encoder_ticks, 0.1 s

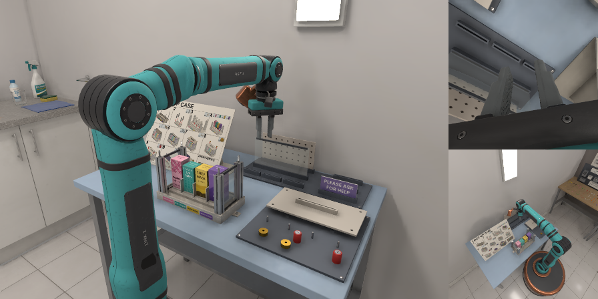R joints 16 -5 98 0 88 -51, 582 -149 1030, -1 0 -100, -58 82 0, 28. Base. Camera -402 -427 1377, 85 37 -37, 40 -92 -1
2229,1989,3161,2048,3044,1464,28,0,0,2048

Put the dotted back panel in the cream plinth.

2227,2075,3079,2051,3037,1267,28,0,0,2048
